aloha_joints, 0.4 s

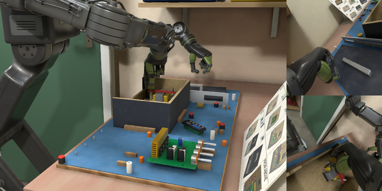R joints 73 26 -93 96 101 -53 -47, 387 21 90, -2 0 -100, -29 96 0, 14, tips 17 33 123, 24 61 125, 6 64 125, -10 40 62, -21 40 56. L joints 34 37 -26 82 66 -59 -29, 581 241 86, 13 -12 -98, -75 63 -17, 11, tips 18 -28 106, 18 -66 108, 6 -43 74, -10 -40 66, -22 -39 60. Torso joints 444. Base. Camera 500 -1087 390, -12 95 -29, 99 12 -1
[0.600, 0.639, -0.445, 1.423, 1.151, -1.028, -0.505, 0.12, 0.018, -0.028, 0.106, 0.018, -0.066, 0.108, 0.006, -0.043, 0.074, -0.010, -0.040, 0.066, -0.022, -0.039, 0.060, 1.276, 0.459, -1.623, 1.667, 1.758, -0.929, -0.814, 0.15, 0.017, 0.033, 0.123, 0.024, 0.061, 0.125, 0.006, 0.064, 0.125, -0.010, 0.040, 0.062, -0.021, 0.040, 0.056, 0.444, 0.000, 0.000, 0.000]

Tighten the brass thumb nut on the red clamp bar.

[0.603, 0.638, -0.447, 1.421, 1.149, -1.030, -0.504, 0.12, 0.018, -0.028, 0.106, 0.018, -0.066, 0.108, 0.006, -0.043, 0.075, -0.010, -0.040, 0.066, -0.021, -0.039, 0.060, 1.267, 0.549, -1.669, 1.930, 1.100, -0.791, 0.235, 0.00, 0.016, 0.049, 0.117, 0.022, 0.050, 0.122, 0.006, 0.053, 0.121, -0.010, 0.040, 0.059, -0.021, 0.040, 0.053, 0.443, 0.000, 0.000, 0.000]
